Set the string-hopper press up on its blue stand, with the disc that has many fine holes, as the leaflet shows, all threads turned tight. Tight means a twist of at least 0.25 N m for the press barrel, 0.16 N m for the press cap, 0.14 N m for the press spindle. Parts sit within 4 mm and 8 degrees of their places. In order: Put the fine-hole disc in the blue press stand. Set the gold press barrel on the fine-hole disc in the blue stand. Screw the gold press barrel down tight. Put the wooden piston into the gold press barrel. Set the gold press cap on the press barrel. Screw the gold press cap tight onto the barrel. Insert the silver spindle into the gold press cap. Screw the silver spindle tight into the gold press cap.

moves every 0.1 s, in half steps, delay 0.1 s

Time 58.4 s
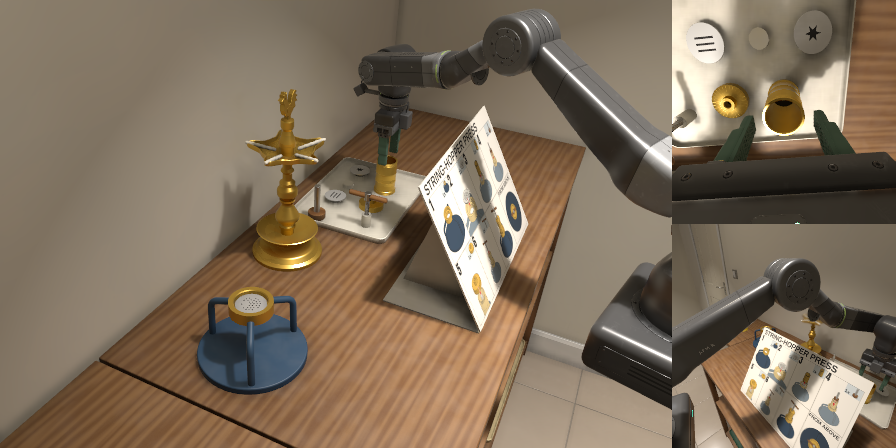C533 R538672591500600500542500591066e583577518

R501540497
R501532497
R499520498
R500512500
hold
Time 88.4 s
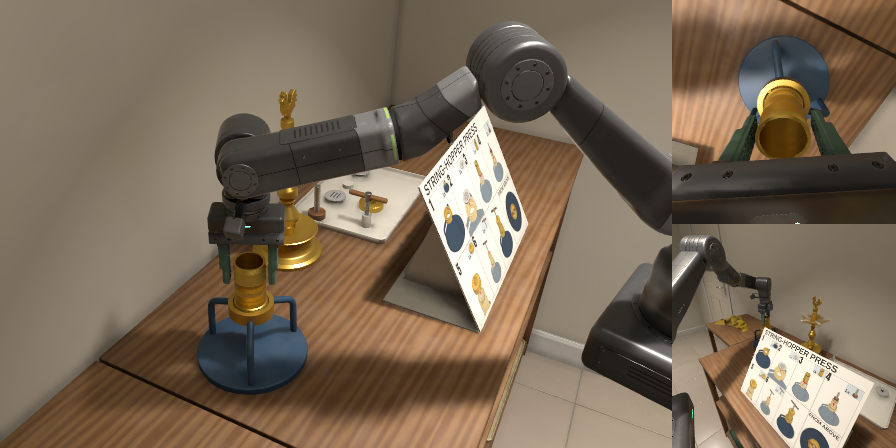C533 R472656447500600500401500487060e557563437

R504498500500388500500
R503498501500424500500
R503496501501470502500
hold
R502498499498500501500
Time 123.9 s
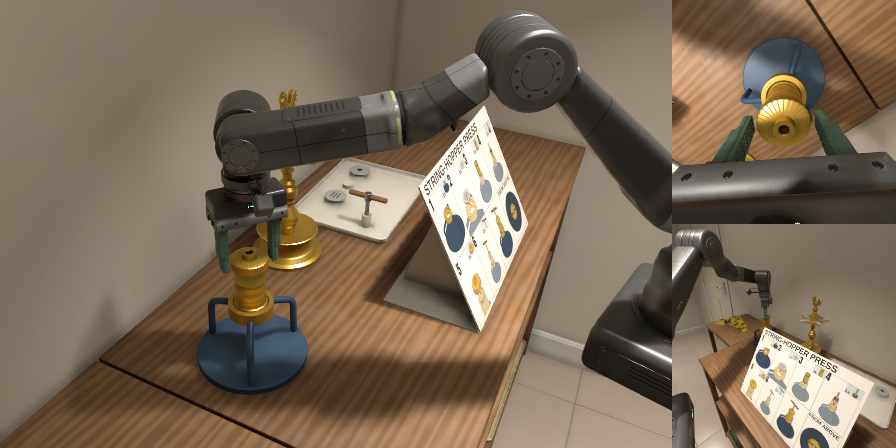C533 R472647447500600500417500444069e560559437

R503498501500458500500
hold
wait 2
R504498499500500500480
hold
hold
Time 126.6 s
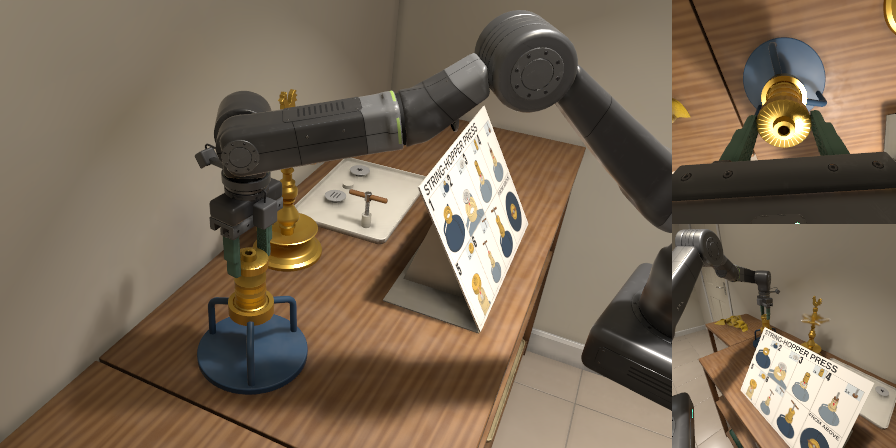C533 R472647447500600500566500575059e560559438

R504498499500614500500
R504498499500614500500
R504498499500614500500
R504498499500616500500
R504498499500616500500
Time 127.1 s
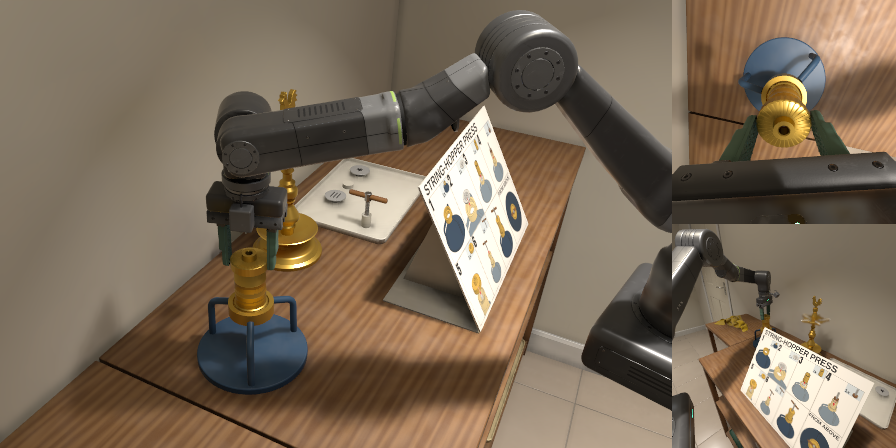C533 R472647447500600500597500478059e560559437

R502498499500588500500
R502498499500542500500
hold
hold
R504498499500500500510
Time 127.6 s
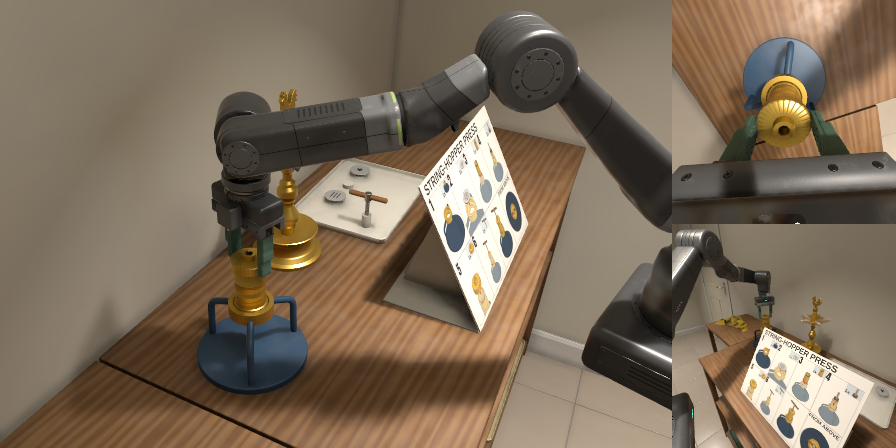C533 R472647447500600500574500432059e560559437

hold
hold
hold
R503496501500490500500
R503496501500452500500
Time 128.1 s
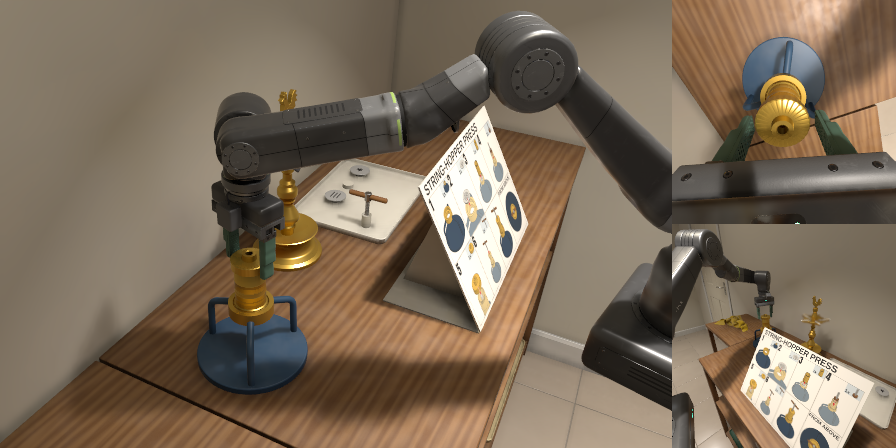C533 R472647447500600500574500433069e560559437

R503498501500410500500
R503498501500388500500
R503498501500386500500
R503498501500386500500
R504498500500384500500
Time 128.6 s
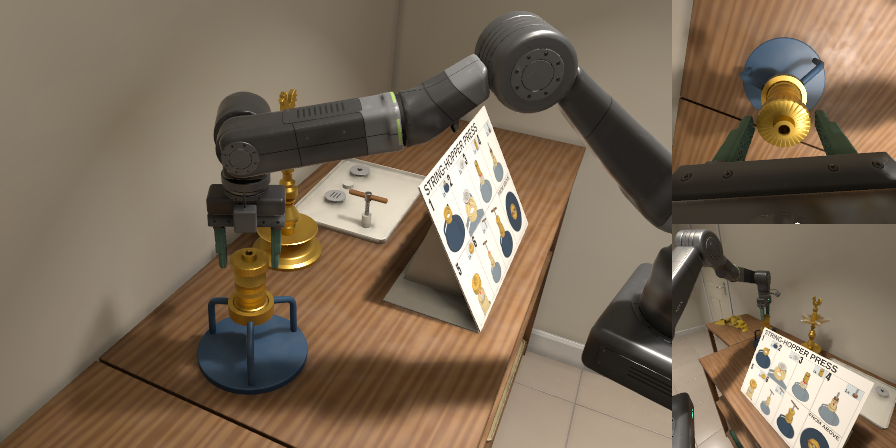C533 R472647447500600500599500515069e560559437

R504498500500384500500
R504496500500386500500
R503498501500386500500
R503498501500386500500
R502498499500386500500
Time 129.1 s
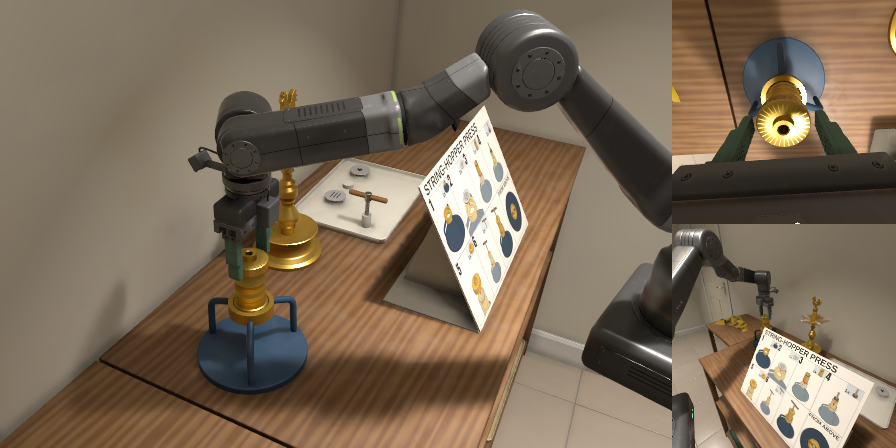C533 R472647447500600500532500595069e560559437

R504498499500386500500
R504498500500386500500
R503498501500384500500
R503498501500384500500
R502498499500386500500
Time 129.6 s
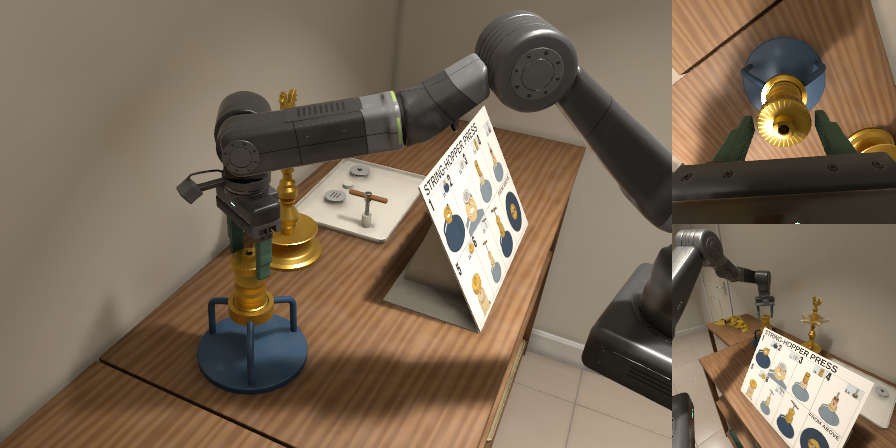C533 R472648447500600500431500573069e560559438

R502496499500386500500
R503498501500386500500
R503498501501386502500
R503498501501386502500
R502496499500384500500
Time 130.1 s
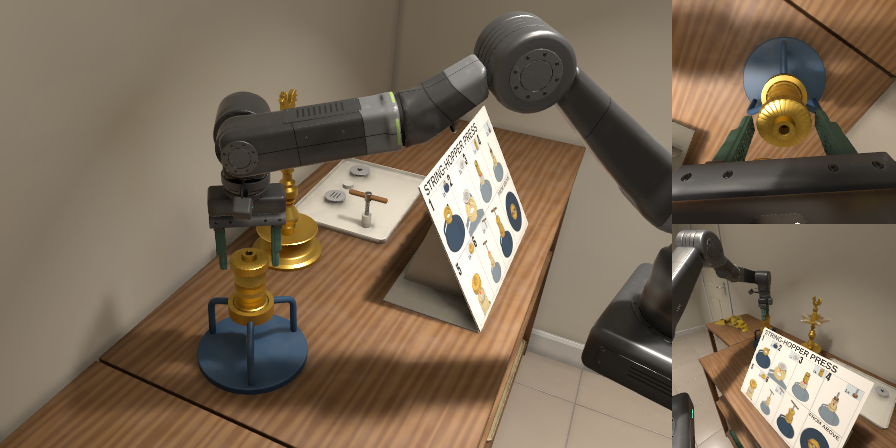C533 R472648447500600500403500474069e559559438

R502498499500392500500
R502498499500434500500
R504496500500478500500
hold
hold
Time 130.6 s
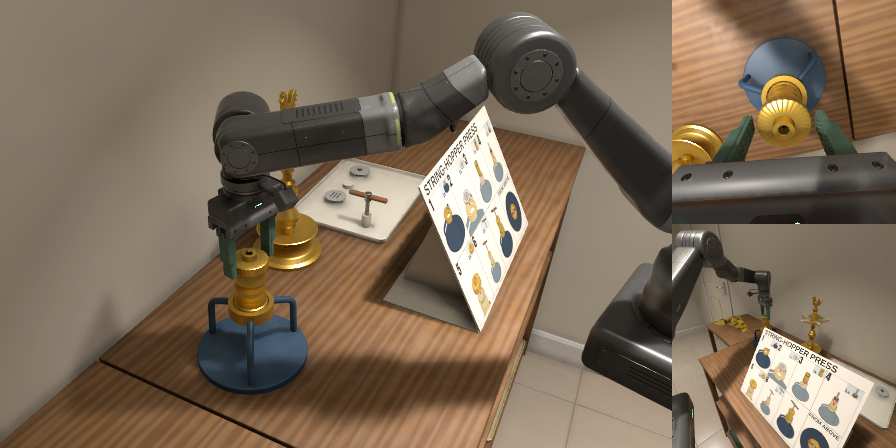C533 R472647447501600500437501422069e559560437

R502498499500500500479
hold
hold
hold
R502498499499508503500
R503498501499548503500
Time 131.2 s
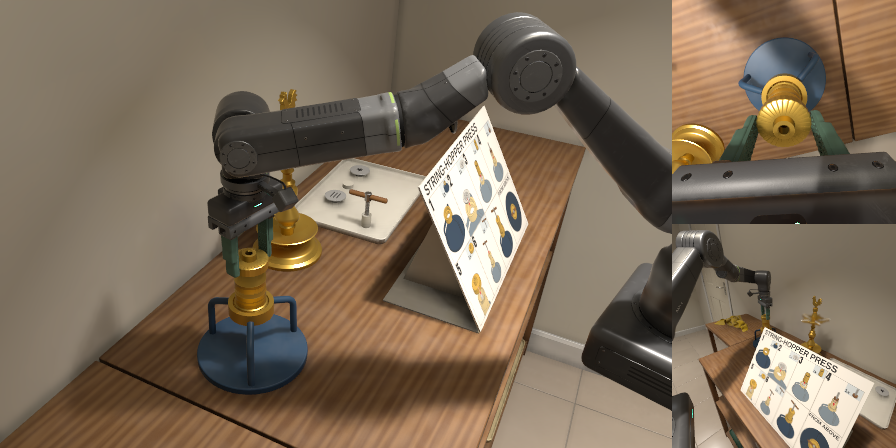C533 R472647447501600500437501422059e559560437

R503498501500592500500
R503498501500610500500
R503498501500614500500
R504498500500616500500
R504498500500614500500
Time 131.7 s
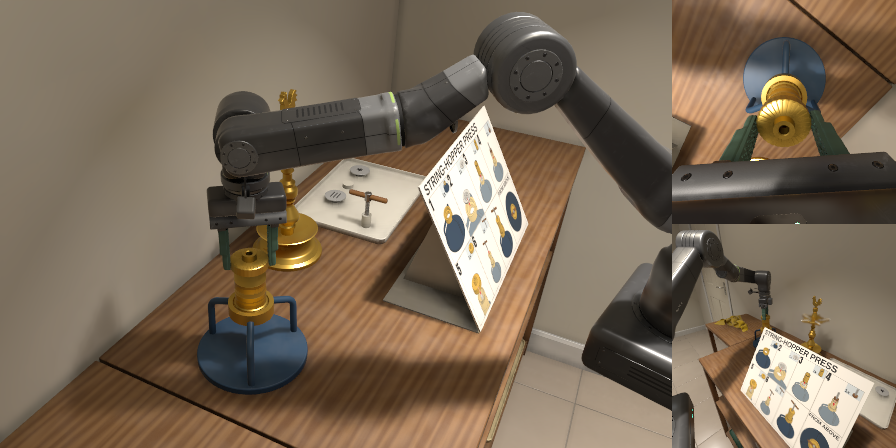C533 R472647447501600500401501490059e559560437

R504498500500614500500
R504498500500616500500
R504498500500616500500
R504498500500614500500
R504498500500614500500
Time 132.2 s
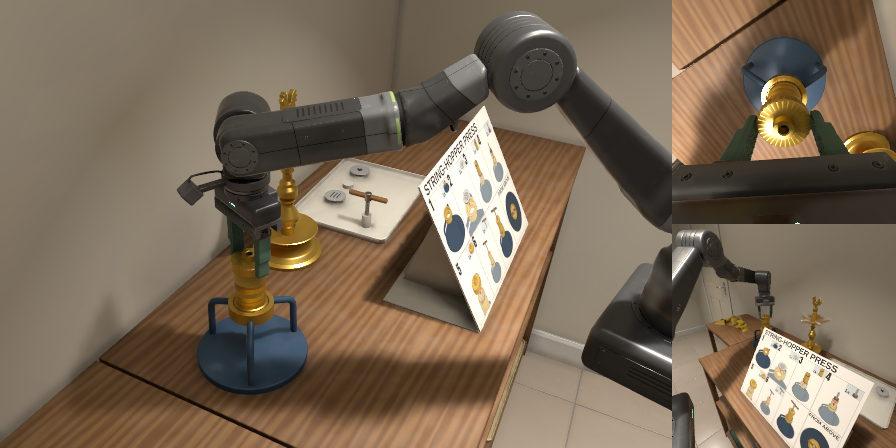C533 R472648447500600500436500577059e560559438

R504498500500614500500
R504498499500614500500
R504498499500614500500
R504498499500616500500
R504498500500616500500
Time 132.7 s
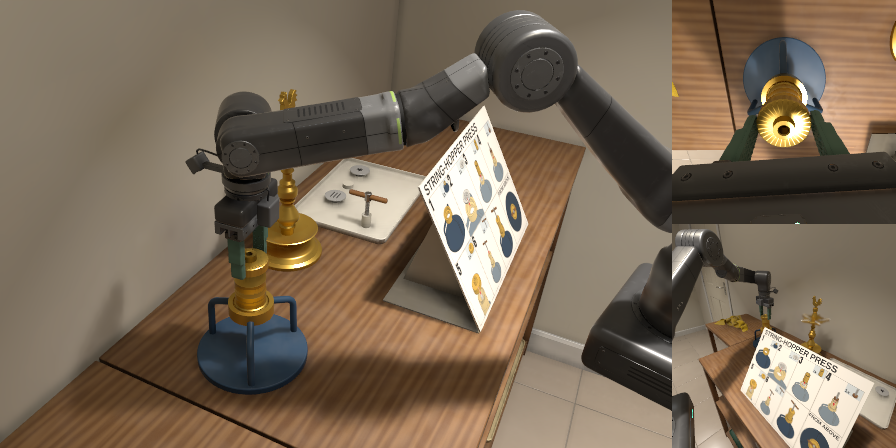C533 R472648447500600500547500588059e560559438

R504498500500614500500
R504498500500614500500
R504498499500614500500
R504498499500614500500
R504498499500616500500
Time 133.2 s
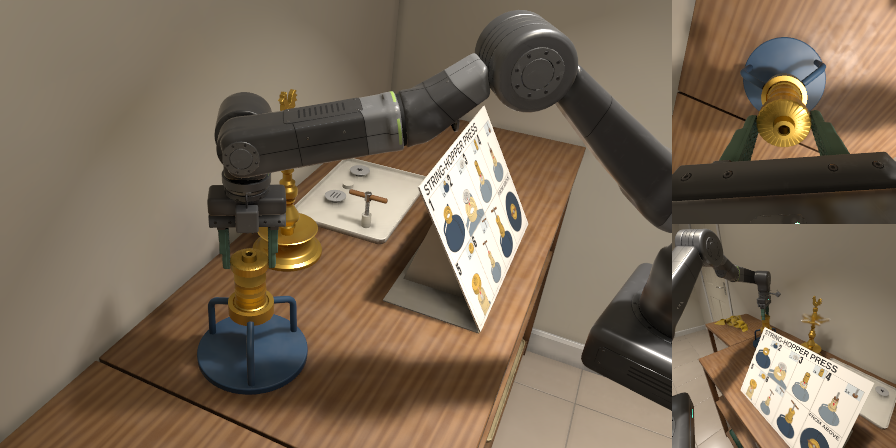C533 R472648447500600500600500499059e560559437

R504498499500608500500
R504498499500566500500
R504498499500524500500
hold
hold
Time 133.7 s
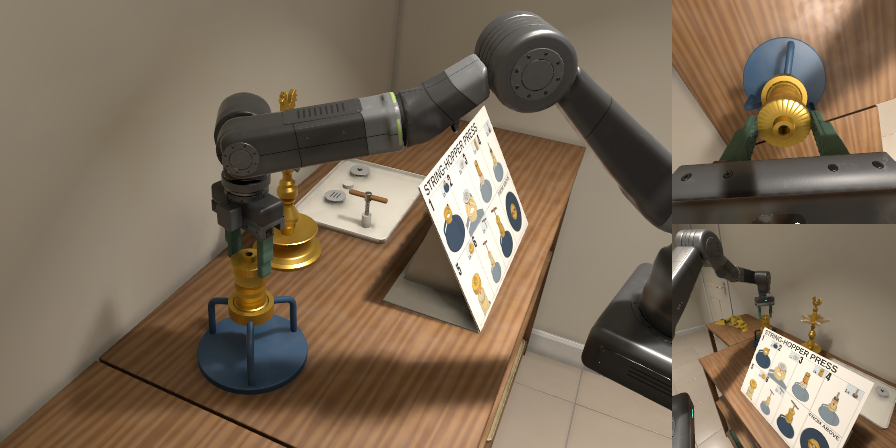C533 R472648447500600500573500432059e560559437

R504498499500498500510
hold
hold
hold
R503498501500490500500
R503498501500452500500
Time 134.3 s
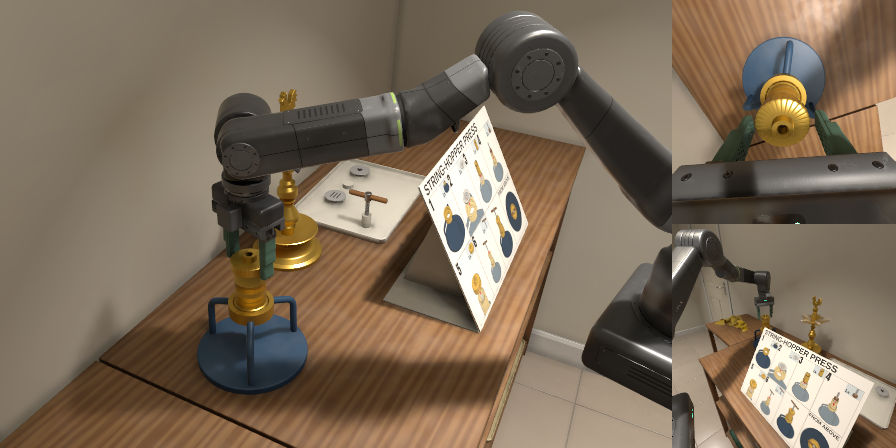C533 R472648447500600500574500432069e560559437

R503498501500410500500
R503498501500388500500
R503498501500386500500
R504498500500386500500
R504496500500384500500
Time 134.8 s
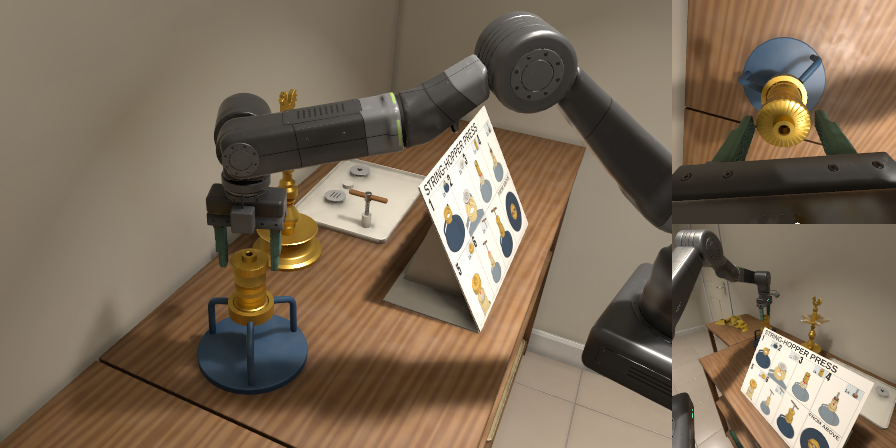C533 R472648447500600500600500504069e560559437

R503496501500384500500
R503498501500386500500
R503498501500386500500
R504498499500386500500
R504498499500386500500
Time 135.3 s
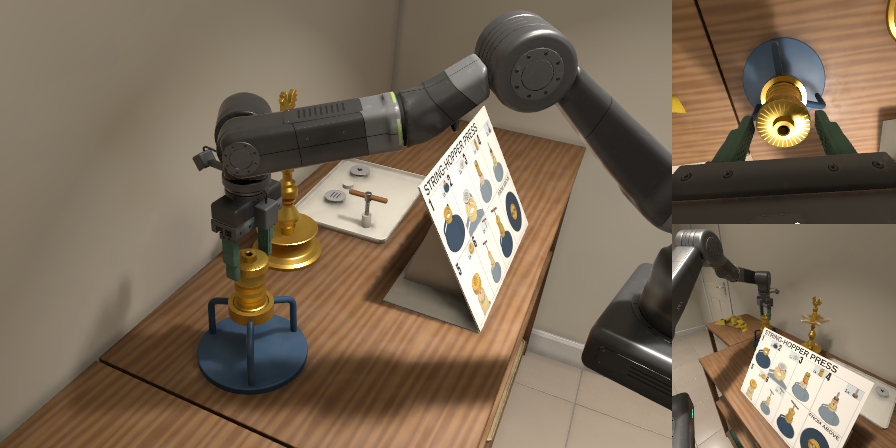C533 R472648447500600500542500591069e560559437

R503498501500386500500
R503498501500386500500
R503498501500384500500
R502498499500384500500
R503498501500386500500
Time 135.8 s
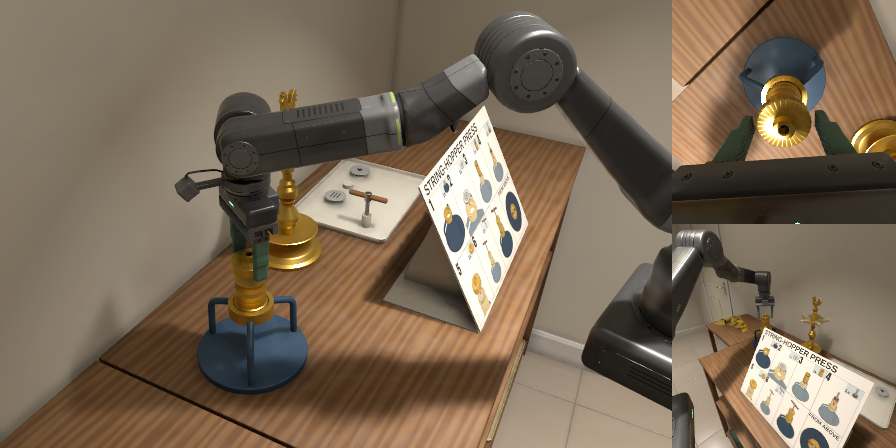C533 R472648447500600500440500580069e559559438

R503498501501386502500
R503496501501386502500
R504496499500386500500
R504498499500384500500
R502498499500384500500
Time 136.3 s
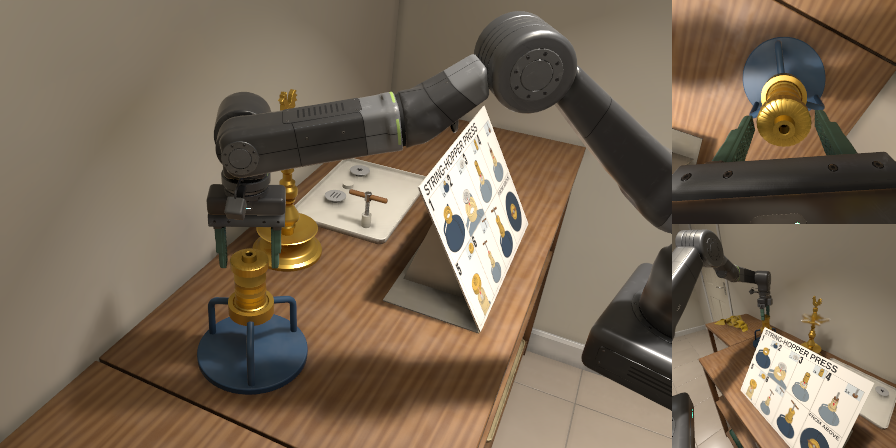C533 R472648447500600500401500484069e559559438

R502498499500394500500
R502498499500434500500
hold
hold
hold
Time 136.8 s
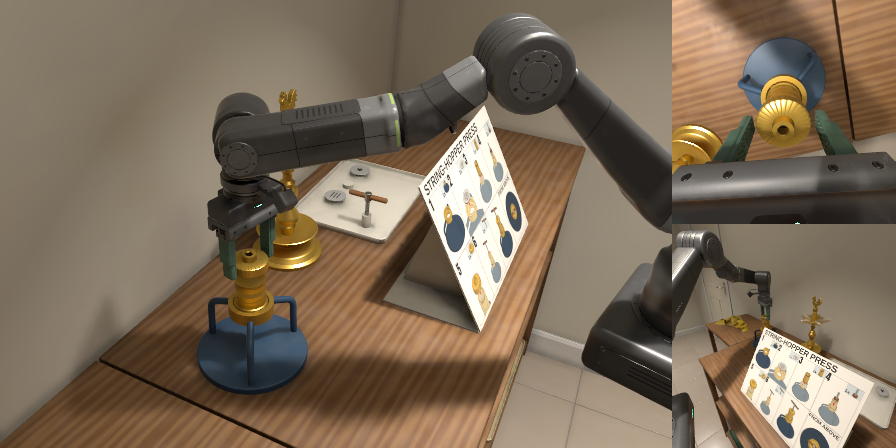C533 R472648447501600500437501422069e559560437

R503498501500500500480
hold
hold
hold
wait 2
R504498499499526503500
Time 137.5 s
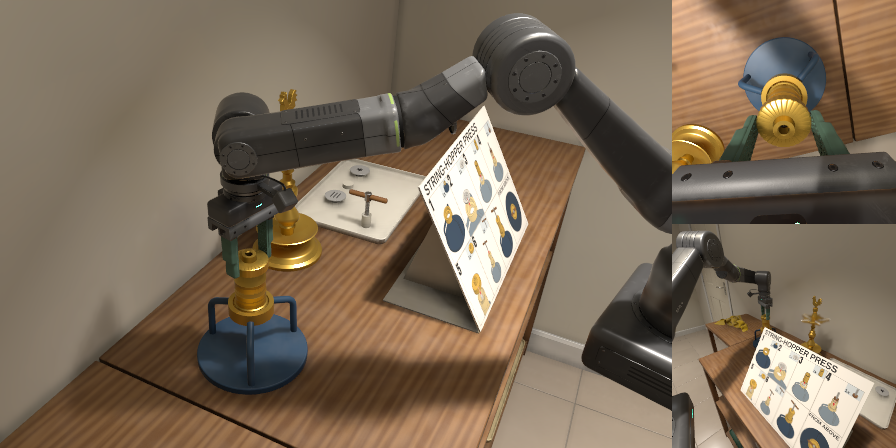C533 R472648447501600500437501422058e559560437

R504498499501574502500
R504498500500608500500
R504498500498618501500
R504498499500618500500
R504498499500618500500
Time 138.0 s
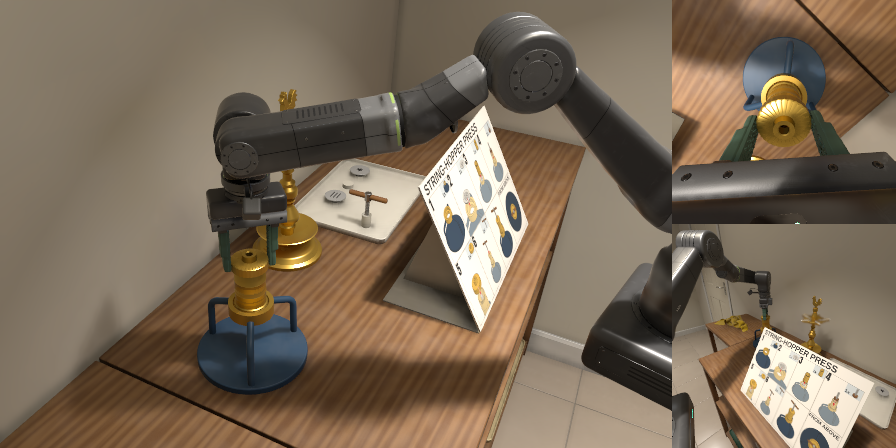C533 R472648447500600500402500481058e559560438

R504498499500618500500
R504498499500618500500
R504498499500618500500
R502498499500620500500
R502498499500620500500
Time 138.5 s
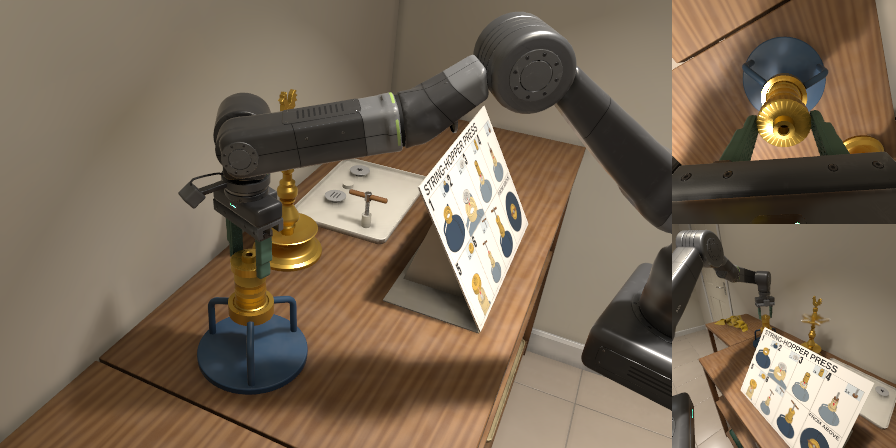C533 R472648447500600500440500580058e559560437

R502498499501618502500
R502498499501618502500
R502498499500618500500
R502498499500618500500
R503498501500618500500
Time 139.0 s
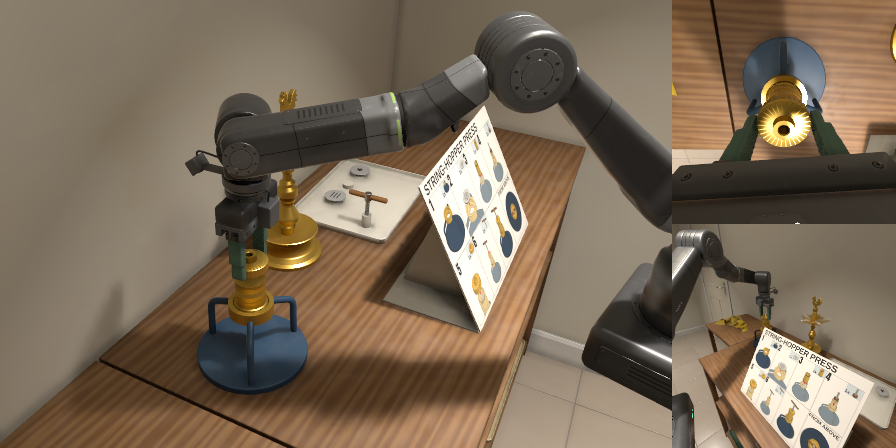C533 R472648447500600500546500589058e559559437

R503498501500620500500
R503498501500620500500
R502498499500606500500
R504498499500584500500
R504498499500564500500
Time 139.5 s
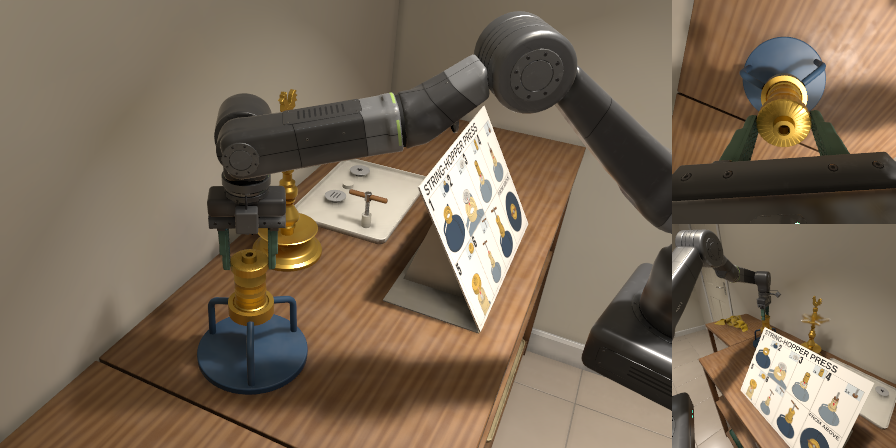C533 R472648447500600500600500500058e560559437

R504498500500548500500
R504498500500536500500
R504498500500530500500
R504498500500524500500
R504498500500518500500
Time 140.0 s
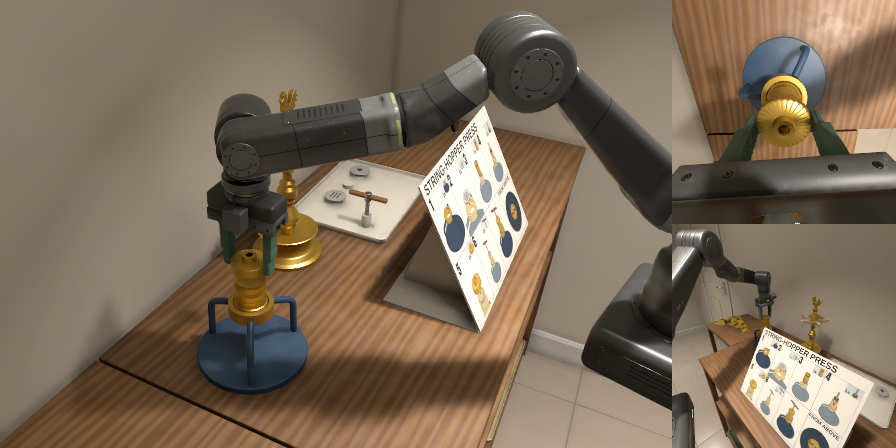C533 R472648447500600500591500458058e560559437

R504498500500514500500
R504498500500512500500
R504498500500510500500
hold
hold
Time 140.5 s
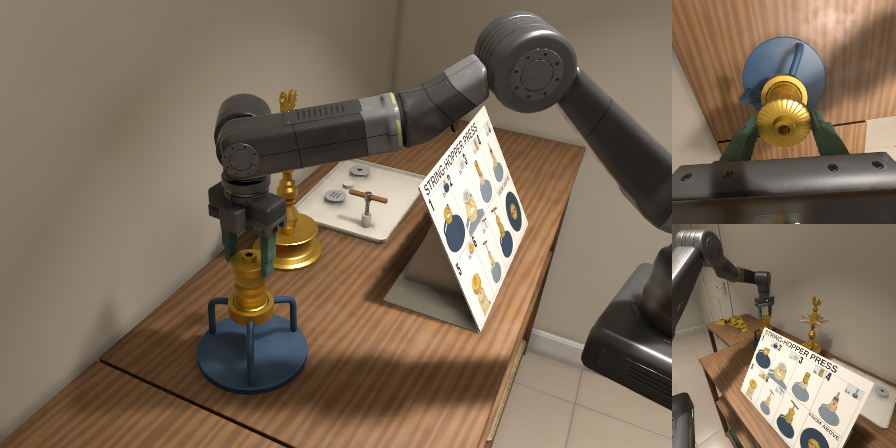C533 R472648447500600500585500448058e560559437

R504498500500502500513
hold
hold
R502498499500502500500
hold
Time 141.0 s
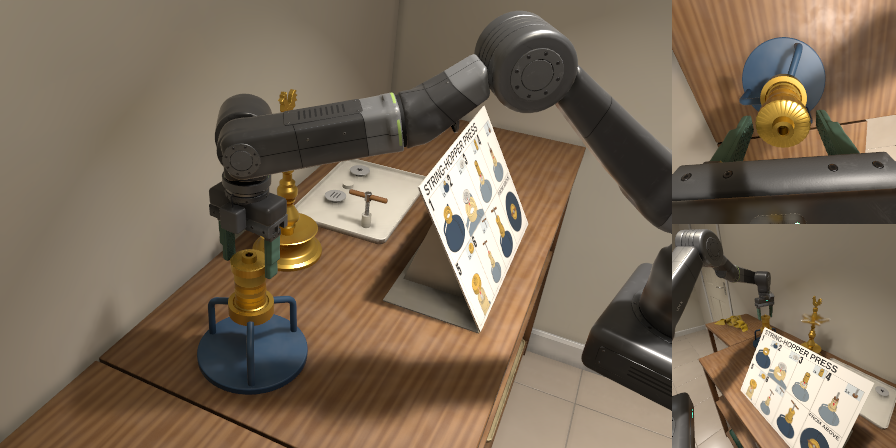C533 R472648447500600500585500447071e560559437

hold
hold
R506480504
R512462510
R533452532500492500500
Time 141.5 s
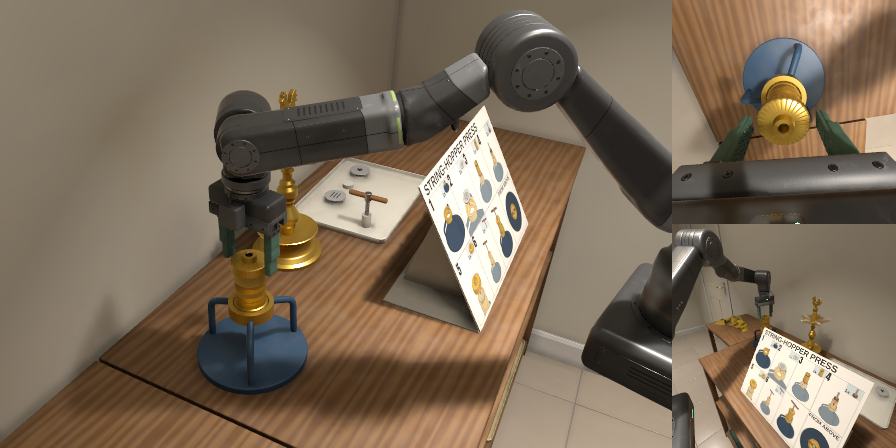C533 R472646448500600500585500447071e560559437

R555456556500482500500
R566458574500472500500
R571464576500466500500
R571470576500462500500
R574472577500462500500
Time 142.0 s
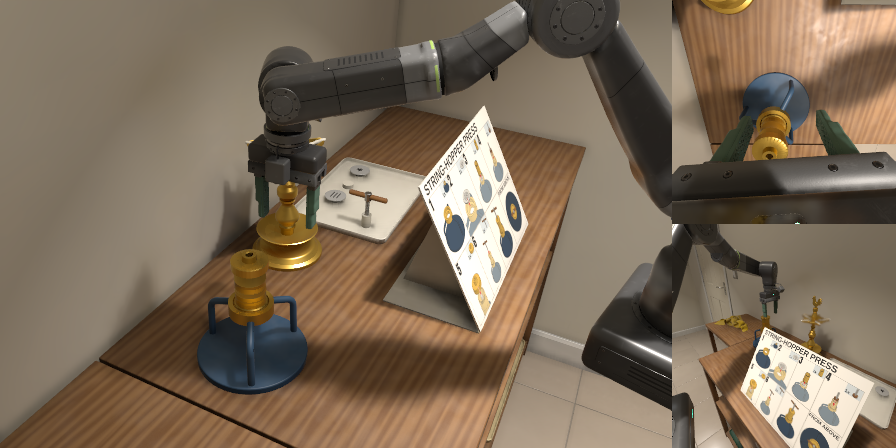C533 R487635464500600500595500468071e571545445

R572476580500462500500
R571478582502462499500
R568484584502464499500
R564486587500464500500
R561490590500462500500
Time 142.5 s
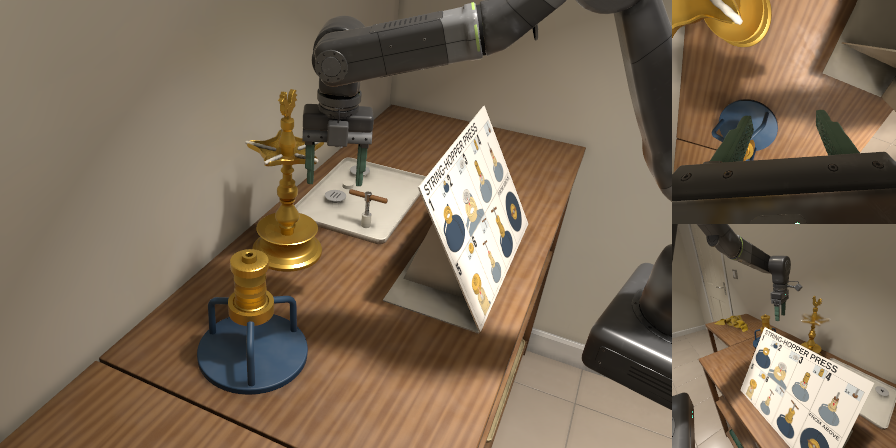C533 R506630487499600500600501503071e584534455

R560496591502462499500
R554502593502462499500
R548506595499462498500
R541514598499462498500
R533522601502462499500
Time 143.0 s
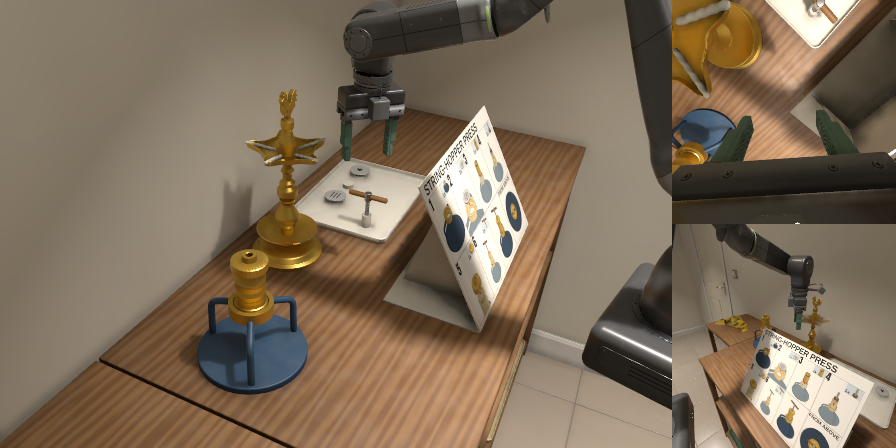C533 R520630512500600499592500538071e591531466

R526532599502462499500
R520542595500464500500
R513556587501464502500
R507566581503462501500
R502576568502462499500
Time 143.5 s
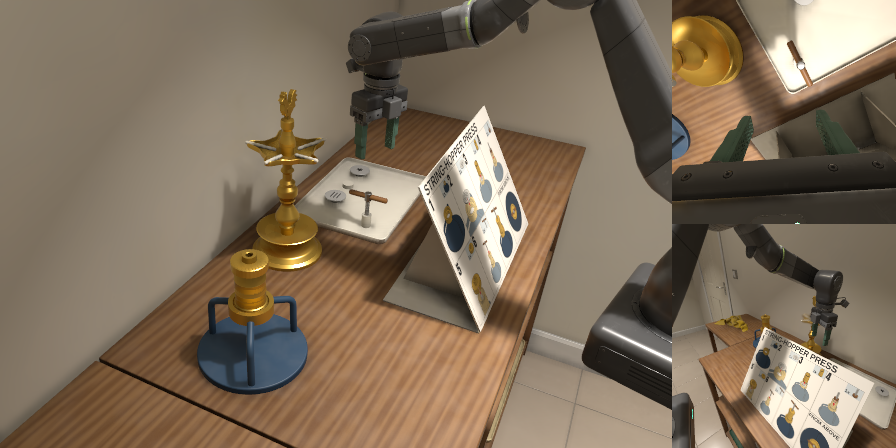C533 R525643538500600499573501568071e587539481

R499586554500462500500
R499586537501466502500
R501578521503470501500
R503558507502476499500
R501540502500484500500
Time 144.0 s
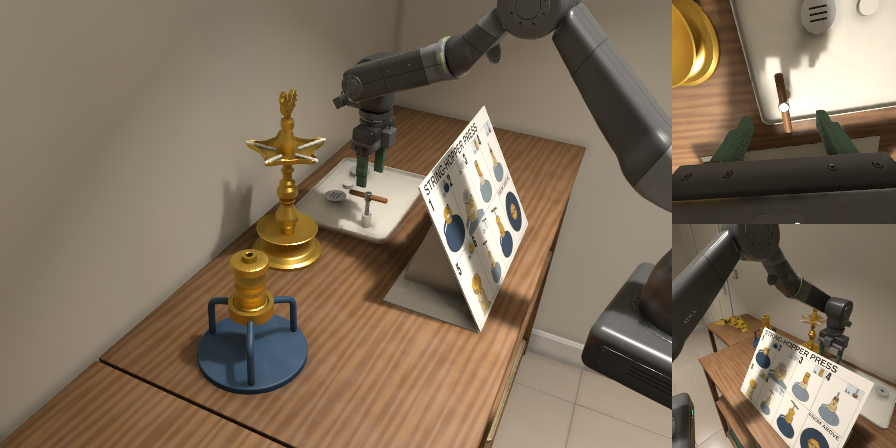C533 R525665550500600500548500588071e579554493

R500518500501492502500
hold
hold
R502498499500500500500
R502500499500500500463
R502510499
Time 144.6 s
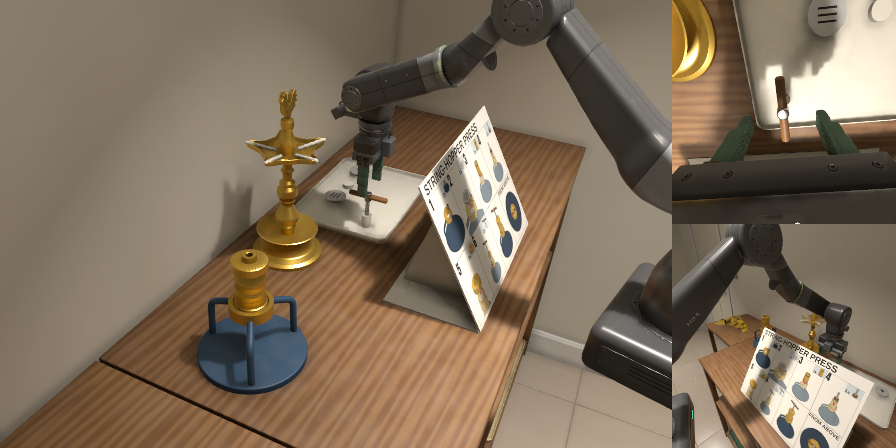C533 R525669550500600500543500590071e577556494

R503520497
R501528497
R502530499
R502524499
R502514499
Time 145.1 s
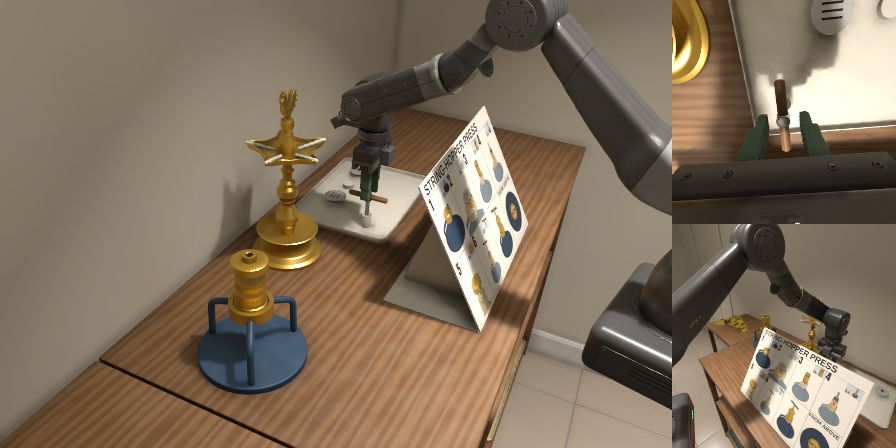C533 R525675550500600500543500590034e575559495

hold
hold
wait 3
R499500498
hold
R501498497
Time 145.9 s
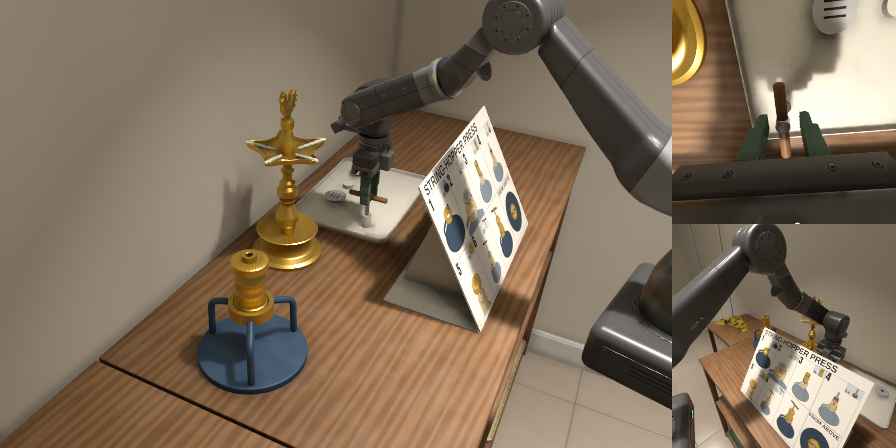C533 R525677550500600500543500590034e575561496

hold
hold
R502498499500500500473
hold
hold
hold
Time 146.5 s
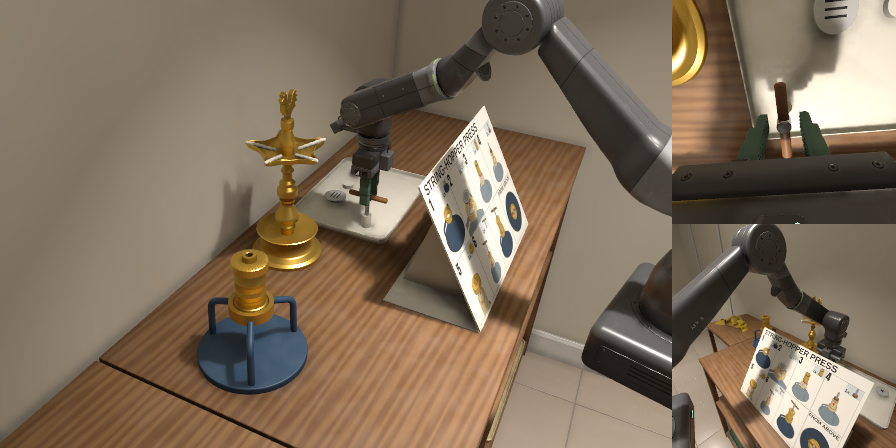C533 R525677550500600500543500590027e575561496

hold
hold
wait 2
R502480499
R502456499
R502426499
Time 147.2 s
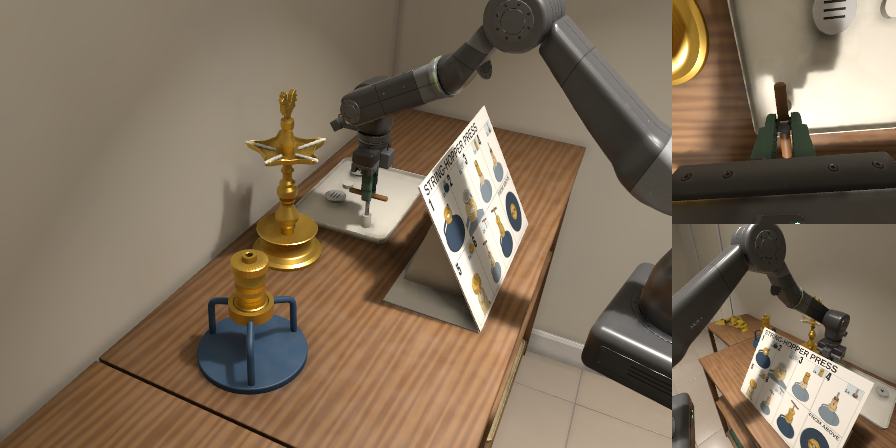C533 R525674550500600500543500590015e575560495

R500406496500498500500
R502400482500484500500
R503406463500468500500
R503422435500450500500
R499438413500438500500
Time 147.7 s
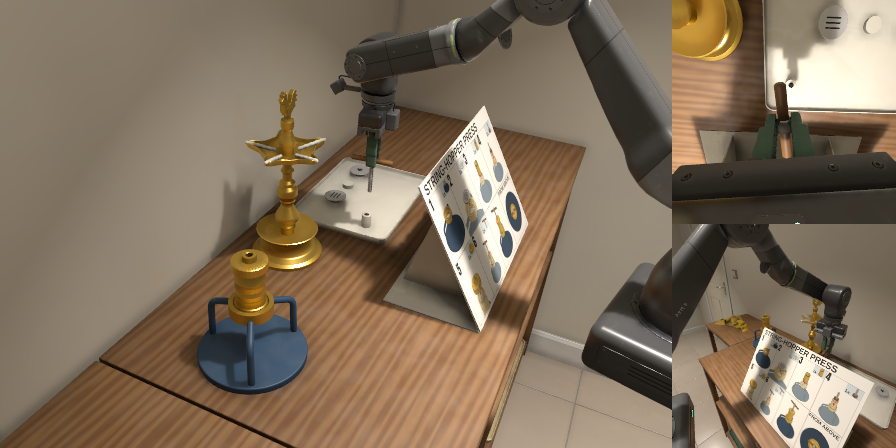C533 R525652546500600500532500595015e582547489

R495450401500432500500
R490456399499432498500
R482460400499432498500
R474460401500432500500
R468462403498434501500
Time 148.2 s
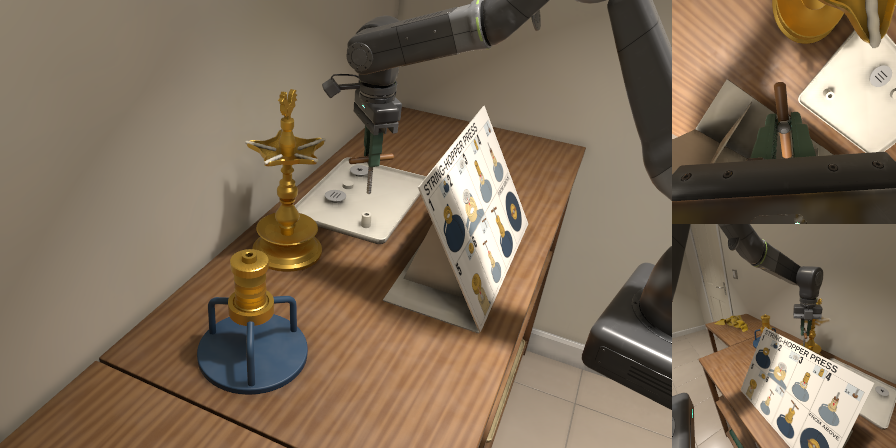C533 R522637517500600500464500593015e588535472

R462464405498434501500
R457466407500432500500
R450466407500432500500
R446468411500432500500
R442472413498432501500
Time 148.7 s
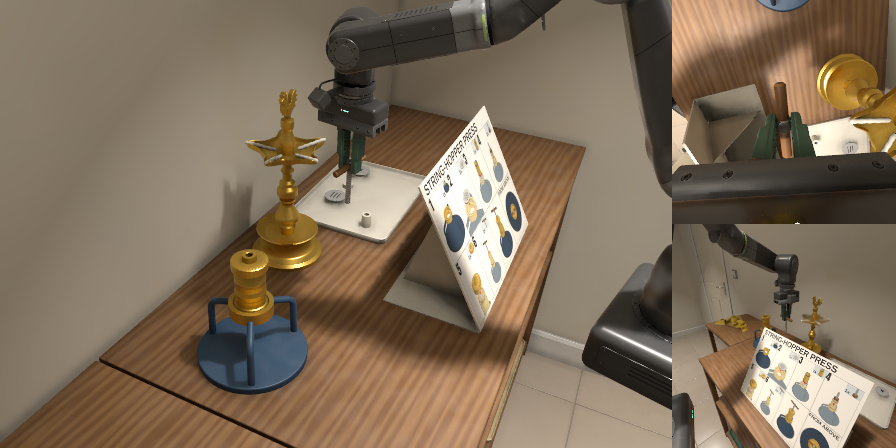C533 R509628492501600500415500553015e588532459

R439474416498432501500
R437474417498434501500
R435476418500434500500
R432478421501432502500
R430482421499432503500
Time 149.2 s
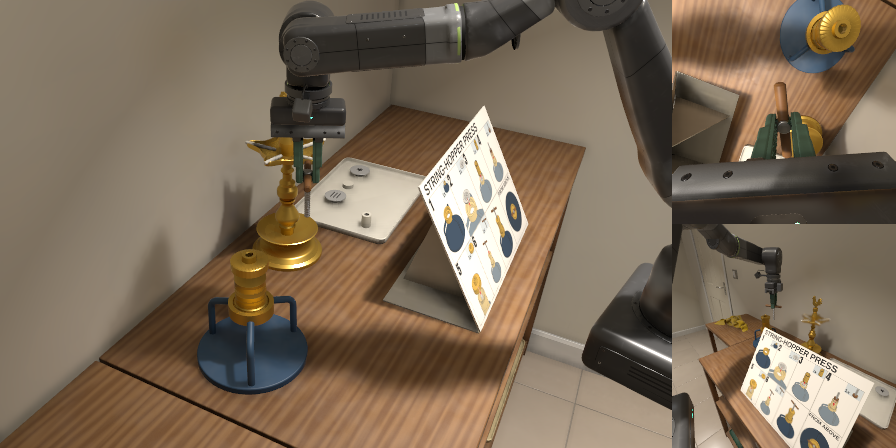C533 R491622468501600500400501491015e579537449

R432486421498434501500
R437492428498438501500
R445500437501444502500
R462508456501458502500
R480514475498470501500
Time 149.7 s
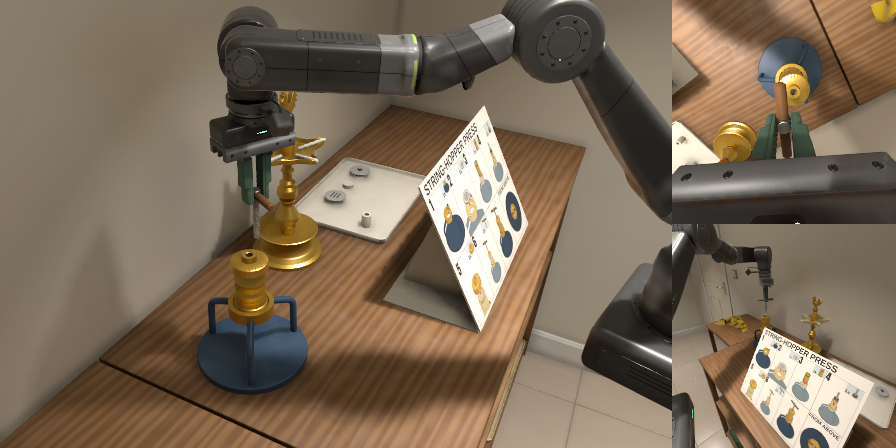C533 R473620449501600501422501438015e566550439

R495510491498484501500
hold
hold
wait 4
R505496502
hold
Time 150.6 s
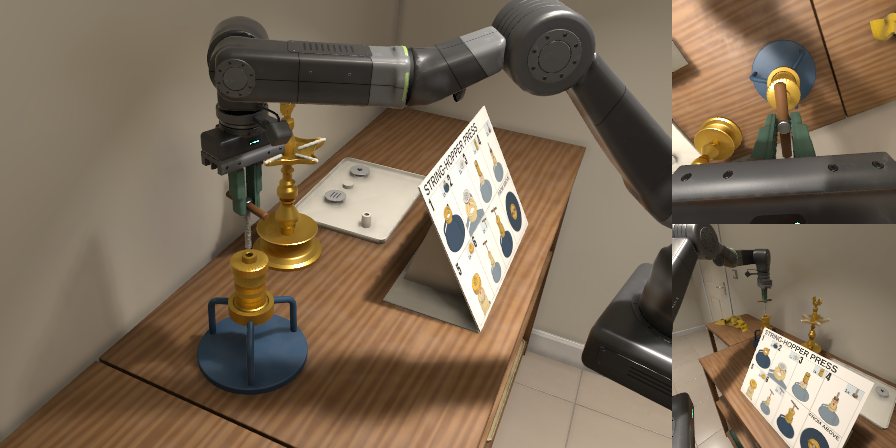C533 R472622447500600500428500430015e563554438

hold
hold
R502504499
R502510499
R503512501
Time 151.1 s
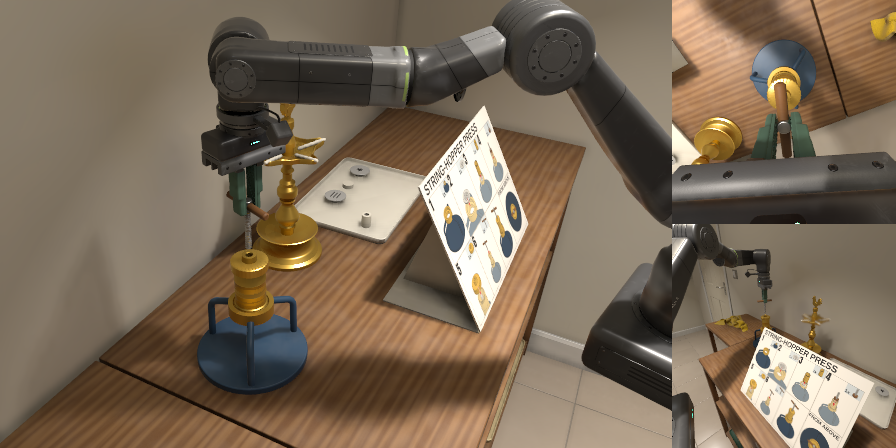C533 R472623447500600500428500430015e564554438

R504512500
R504508500
R503504501
R503504501
hold
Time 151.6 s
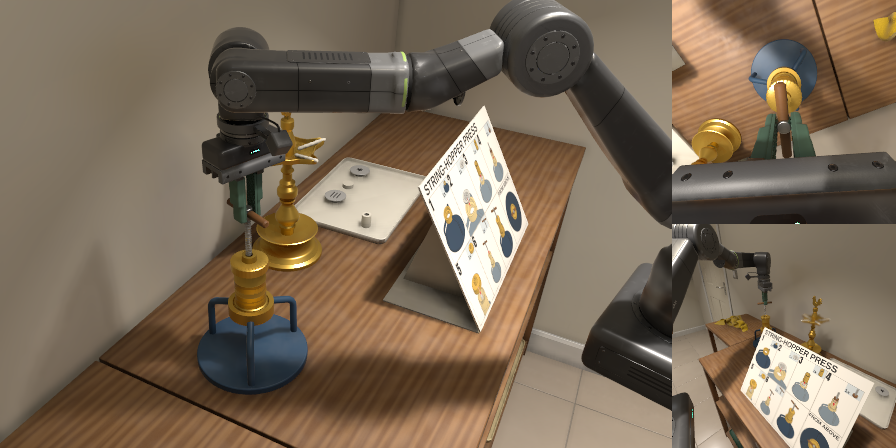C533 R472626447501600500428500430015e563554438

R502502499
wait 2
R504502500500550500500
R504502500500598500500
R503502501500616500500
R503502501500618500500
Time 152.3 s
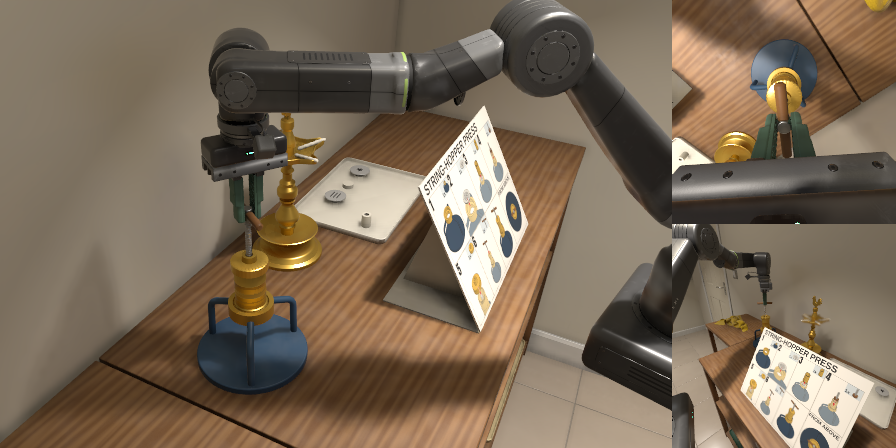C533 R472626447500600500408500460015e563554438

R504502500500620500500
R504502500500620500500
R502502499500620500500
R502502499500620500500
R503500501500618500500
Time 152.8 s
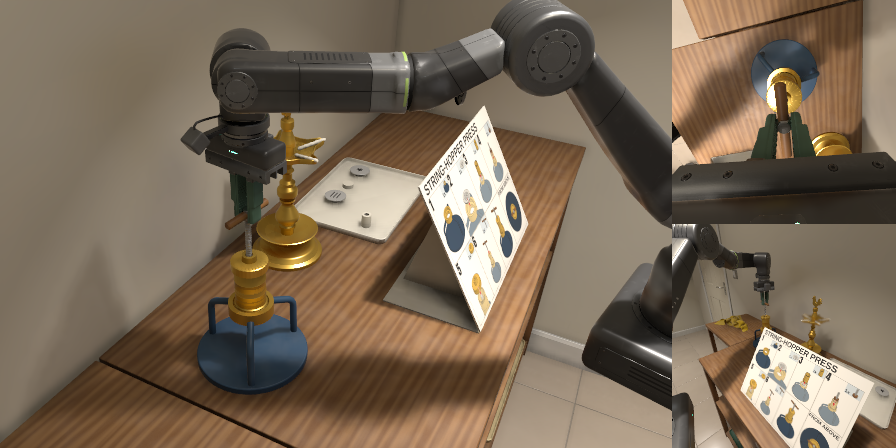C533 R472626447500600500424500565015e563554438

R503500501500618500500
R503500501500620500500
R502500499500620500500
R502500499500620500500
R503500501500612500500
